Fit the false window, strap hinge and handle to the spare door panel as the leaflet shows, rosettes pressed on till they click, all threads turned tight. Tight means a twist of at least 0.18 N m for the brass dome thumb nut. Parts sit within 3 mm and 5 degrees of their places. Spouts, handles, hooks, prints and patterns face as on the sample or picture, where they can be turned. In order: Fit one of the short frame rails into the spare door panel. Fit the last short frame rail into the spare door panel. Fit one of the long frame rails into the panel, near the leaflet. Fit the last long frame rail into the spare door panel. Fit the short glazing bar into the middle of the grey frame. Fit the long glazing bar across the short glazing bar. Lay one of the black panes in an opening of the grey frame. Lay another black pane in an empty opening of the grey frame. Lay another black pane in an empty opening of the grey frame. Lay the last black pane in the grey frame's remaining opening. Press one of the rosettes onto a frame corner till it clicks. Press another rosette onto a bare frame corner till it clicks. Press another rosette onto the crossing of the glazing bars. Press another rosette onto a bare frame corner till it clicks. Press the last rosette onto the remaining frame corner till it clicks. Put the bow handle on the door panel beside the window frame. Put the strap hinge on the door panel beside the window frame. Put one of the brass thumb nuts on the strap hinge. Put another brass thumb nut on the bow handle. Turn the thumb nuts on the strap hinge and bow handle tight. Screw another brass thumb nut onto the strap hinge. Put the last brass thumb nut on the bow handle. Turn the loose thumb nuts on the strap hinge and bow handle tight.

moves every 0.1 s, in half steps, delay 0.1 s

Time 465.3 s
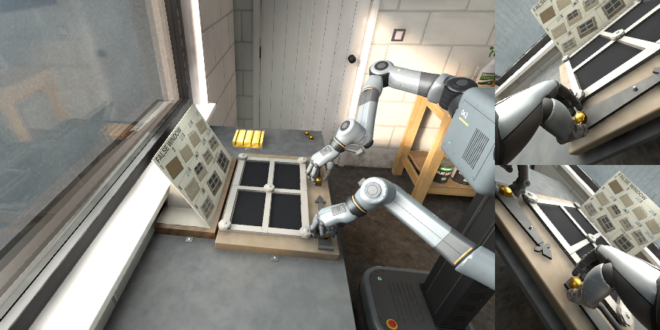C535 R569672476499600501408499461027t517525623i525569625m506568624r487541560e642590554 L560672405498600501599502514027t517475623i526431624m506432625r487459561e643643341

R499500499499440499500r500499505 L500500500499440499500r500501504
R501502499499444499500 L501500499499444499500r500501503
R499498501500452500500r500500502 L500500500499452499500
R497496503500462503500 L500500500499462499500
R501498499500478500500e491486484 L501500501499478499500
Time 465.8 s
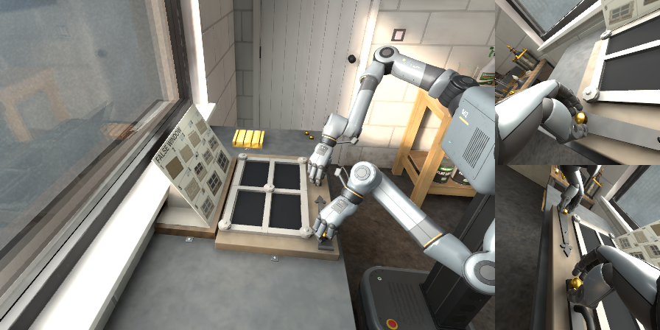C535 R568671476499600499441499419027t517525623i526569625m506568624r487540566e638576547 L560672404499600499578502562028t517475623i526431624m506431625r487460566e637649355

hold
hold
R500500500 L500500500500500500500
hold
Rt500502500i500497499m500499500 L500500500t500498500i500501500m500502500
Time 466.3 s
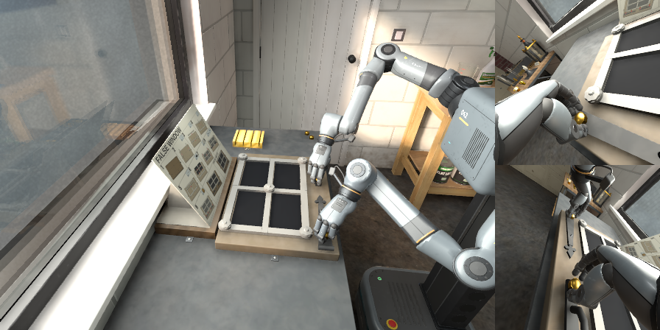C535 R568671476499600499446499416027t517525623i526569625m506568624r487540567e637575546 L560672405499600499574502568028t517475623i526431624m506431625r487460566e636650356

R501500501500502500500t500505500i499494499m500496500 L500500500500502500500t500496500i500504500m500505500
R501500501500504500500i500495500 L500500500500504500500t500496500
R500500500500506500500i500496500m500496500 L500498500500506500500t500496500i500504500m500505500
R499500499500508500500t499500500i500501500m500501500 L501498499500510500500t500501500i500504500
R500500500500518500500t500509498i500497499m500497499r500500499e503494500 L500500500500518500500t500491498i500504499m500505498r500500499
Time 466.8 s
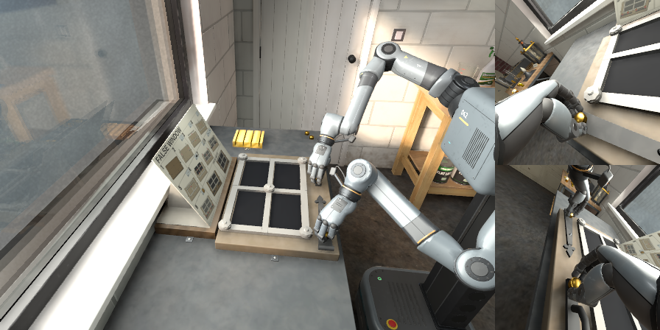C535 R568671476499600499443499418020t517528624i525564624m506565624r487540567e637573545 L560672405499600499577502564020t517472624i525435625m506436625r487460566e636649355

R503500497500528500500t502521493i499492497m500492496r500500497 L500500500500528500500t502478493i499509497m500510495r500500497
R504500496500544500500t503530488i499486495m500487494 L501500499500546500500t503468487i499514495m500514493e520480454
R500500497500560500500t505531487i499486495m500486494r500500497 L500500500500562500500t502475491i499510497m500511495r500500497
R499500499499570501500m500485494r500500497 L501498499500570500500t502479492i499509497m500510496r500500497
R499500499500586500500i499486495r500500497 L500500497501584501500t503477491i499510496m500511495e536454433
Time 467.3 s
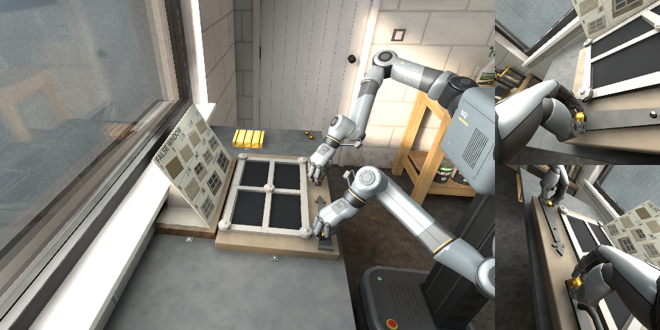C535 R569672476499600500412499452015t515531623i525562624m506564624r487540563e641587553 L560672405499600499598501522016t517469623i525437624m506437624r487460562e642644342

R499498499500600500500r500500497 L499500499501598501500t503476491i499512496m500512495r500500497
R497500500500604500500t505528489r500500497e460536461 L499500499500604500500t503475490m500512494r500500497
R497500500500604500500t505526490i499487496m500486495 L499500499500602500500
R497500500503602500500t505525490i499488496m500487495r500501498e445524435 L499500499501600499500t502476491r500499498e497462479
R497500500503598500500t505523492i499489497m500489496r500501498 L499500499501598499500e474450490
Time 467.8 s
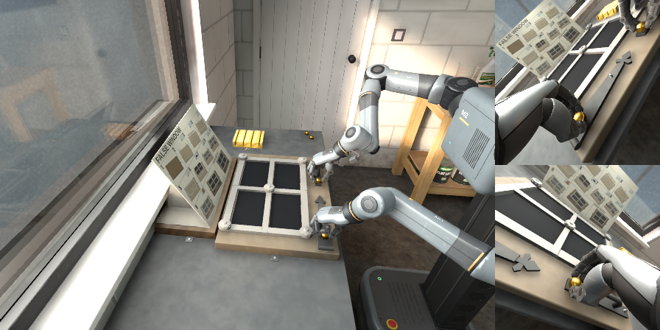C535 R568672476499600500411499545016t516531623i525562624m506564624r487541559e630597542 L560673404499600500574501433016t517469623i525436624m506437624r487459559e646629329

R500500500501578499500t504521493i499490497e458512439 L499498499501578499500
R500500500501554499500t504520493i499491497m500490496r500501499 L500498500500552500500t503477491i499511496m500512495r500499499
R501500501501530499500t504519494 L500498500501530501500
Rt503518494i499492497m500491496r500501499 Lt502479492i499510496m500511495r500499499
Rt502513496i500494498m500494497 Lt502481493i499509497m500510496r500499499
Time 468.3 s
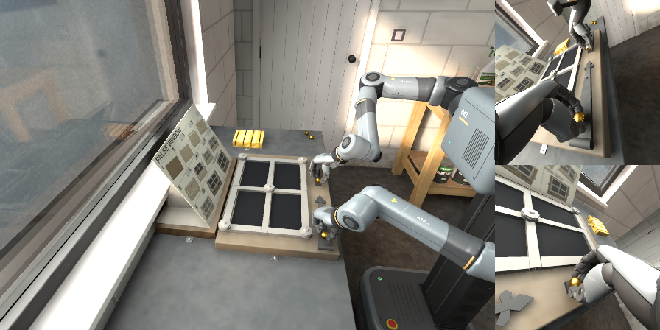C535 R568672476499600502439498579016t517531623i525563624m506564624r487542557e624599533 L560673404499600502538502408016t517469623i525436624m506437624r487458557e641623330

Rt502514496 L500498503t501485495i499507498m500508497
Lt501486496m500507497
Rt501506498i500497499m500497499 Lt500493498i500503499m500503499
R501500501500496500500t500499500i500499500m500499500 L501498501500496500500t500499500i500499500m500500499
R501500501500484500500i500501500m500501500e503488508 L500498500500484500500t500501500m500499500
R501498501500470500500t500499500i500502500m500502500 L500498500500468500500i500498500m500498500
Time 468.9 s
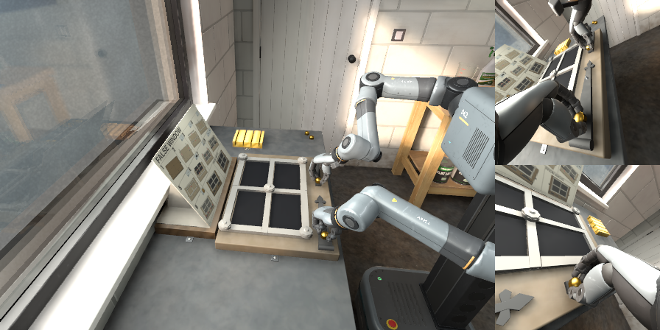C535 R568672476499600502435498576019t517528623i525564624m506565624r486543556e625598534 L560672404499600502543502410020t517471623i525435624m506436624r486457556e642623329

R500500500499444499500t500499500i500503500m500503500 L501500501499444499500t500501500i500498500m500498500e527526497
R500500500499418499500t500497500i500503500m500503500 L501502501499418499500t500502500i500497500m500497500e533548505
R501500501499402501500i500501500m500501500 L501500501500402500500m500498500
R503500503499396501500e556478564 L500500503499396501500i500499500
R503500503499394501500i500501500m500501500r500499504 L499500501499394501500i500501500m500499500r500501501
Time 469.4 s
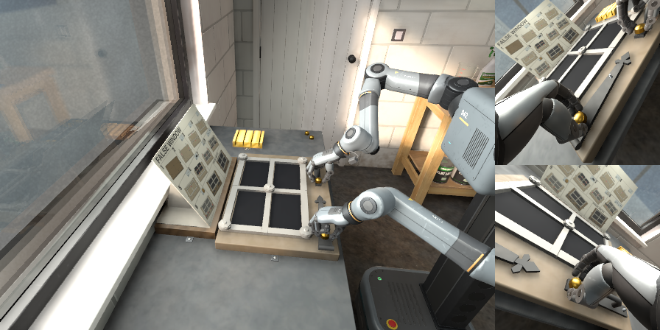C535 R568672476499600501400499509025t518526623i525567624m506568624r486543556e635592548 L560672404499600500594501465025t517474623i525432624m506433624r486457556e647635332

R500500500497394500500t499499500r500499505e542464537 L499502501500394500500t500501500i500501500m500499500r500501505
R500500500497406500500i500502500r500499505 L500502500500406500500t500502500i500500501m500499500
R500498500499428501500r500499506 L500500500499428501500m500499500r500501505e466530553
R500498500500442500500r500499505 L500500500497442500500i500499500r500501505
R501498499499446499500r500499504 L500500500499446499500r500501505
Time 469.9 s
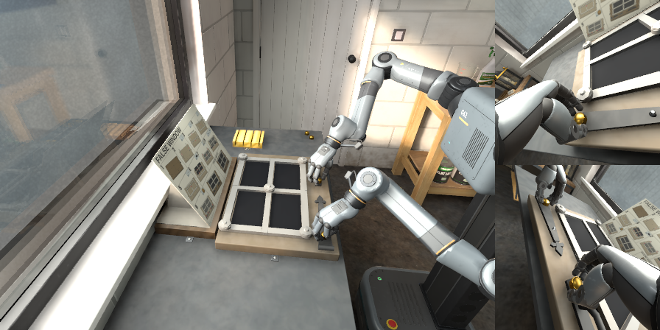C535 R569672476499600500424499435027t517525623i526569624m506569624r487541564e640581551 L560672405498600500591502542027t517475623i525432625m506432624r487459563e640646347

R497498500499456499500 L500502500499454499500
R493498505501468501500r500500501 L500502500499466499500i500499500
R497498503501476501500e490482481 L501500499499476499500
R504500498500486500500e497506500 L503500500499486499500
hold
